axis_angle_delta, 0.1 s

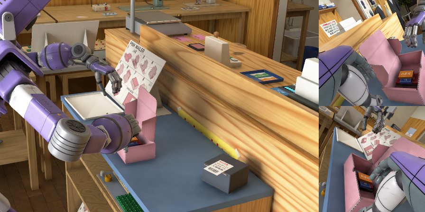R 457 -156 899, 17 36 -92, 39 83 40, 60, tips 15 10 124, 21 84 125, 4 84 125, -13 85 121. L 506 152 982, 13 -38 -92, -53 75 -39, 37, tips 15 -21 125, 21 -72 125, 4 -73 125, -12 -73 122. Base. Camera -127 -1604 1670, 41 83 -37, 90 -43 3

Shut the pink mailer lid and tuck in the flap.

right position: 0.3 -1.0 -0.3; rotation: 0.50 -0.21 0.84 4.2; gripper: 6.0; thumb: 0.0 0.0 0.0; index: 0.0 0.0 0.0; middle: 0.0 0.0 0.0; ring: 0.0 -0.1 0.0
left position: 1.1 -2.0 1.6; rotation: -0.03 0.49 0.87 9.2; gripper: 3.6; thumb: 0.0 0.0 0.0; index: 0.0 0.1 0.0; ring: 0.0 0.0 0.0
